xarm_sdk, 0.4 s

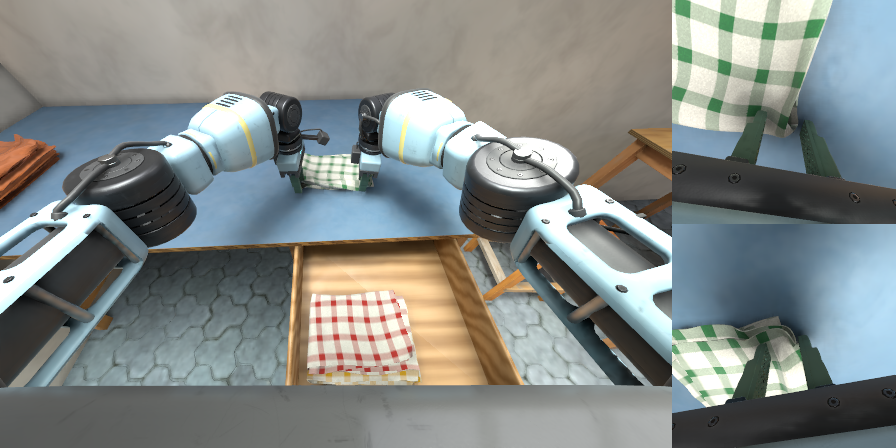R 705 -78 817, 8 7 -99, -99 6 -8, 33. L 699 105 819, 6 -6 -100, -100 6 -7, 39. Base. Head 0 52. Camera 207 0 1251, 62 0 -78, 0 -100 0
right.set_servo_cartesian([704.9, -78.0, 816.9, -175.4, 4.6, -93.3])
right.set_gripper_position(252)
left.set_servo_cartesian([698.8, 104.8, 818.9, -176.2, -3.2, -93.5])
left.set_gripper_position(298)
base.move(0.0, 0.0, 0.0)
head.move(-0.1, 51.7)

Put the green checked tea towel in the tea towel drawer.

right.set_servo_cartesian([708.0, -79.0, 813.2, -174.3, 6.4, -93.1])
right.set_gripper_position(297)
left.set_servo_cartesian([698.8, 104.9, 816.5, -176.1, -3.7, -93.5])
head.move(-0.2, 51.6)
